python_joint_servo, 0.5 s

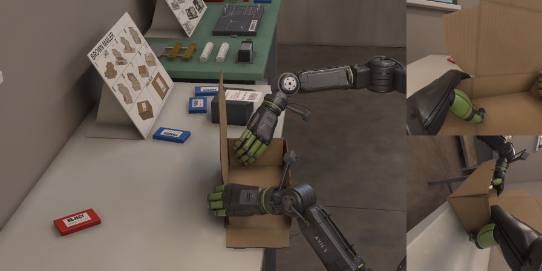R joints 83 32 -82 73 113 -48 -94, 625 -62 829, 61 21 -77, -33 94 -1, 21, tips 16 39 122, 21 76 125, 4 73 126, -12 71 121, -28 72 109. L joints 24 23 -14 112 19 -59 60, 586 162 825, 49 -56 -66, -86 -41 -30, 60, tips 17 -9 121, 21 -84 126, 4 -84 125, -13 -85 121, -27 -87 109. Torso joints 252. Base. Camera 91 1480 1724, 35 -82 -45, -93 -37 -4
right.servo_j([1.451, 0.559, -1.435, 1.272, 1.978, -0.844, -1.645])
right.gripper.move(0.021)
right.move_thumb(0.016, 0.039, 0.122)
right.move_index(0.021, 0.076, 0.125)
right.move_middle(0.004, 0.073, 0.126)
right.move_ring(-0.012, 0.071, 0.121)
right.move_little(-0.028, 0.072, 0.109)
left.servo_j([0.417, 0.406, -0.248, 1.961, 0.329, -1.028, 1.055])
left.gripper.move(0.060)
left.move_thumb(0.017, -0.009, 0.121)
left.move_index(0.021, -0.084, 0.126)
left.move_middle(0.004, -0.084, 0.125)
left.move_ring(-0.013, -0.085, 0.121)
left.move_little(-0.027, -0.087, 0.109)
torso.move(0.252)
base.move(0.000, 0.000, 0.000)

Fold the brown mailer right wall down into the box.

right.servo_j([1.475, 0.560, -1.458, 1.269, 2.001, -0.839, -1.646])
right.gripper.move(0.000)
right.move_thumb(0.019, 0.065, 0.110)
right.move_index(0.020, 0.062, 0.123)
right.move_middle(0.004, 0.056, 0.120)
right.move_ring(-0.012, 0.067, 0.121)
left.servo_j([0.394, 0.402, -0.257, 1.936, 0.319, -0.993, 1.042])
left.gripper.move(0.068)
left.move_thumb(-0.003, -0.001, 0.118)
left.move_ring(-0.013, -0.085, 0.122)
left.move_little(-0.028, -0.086, 0.108)
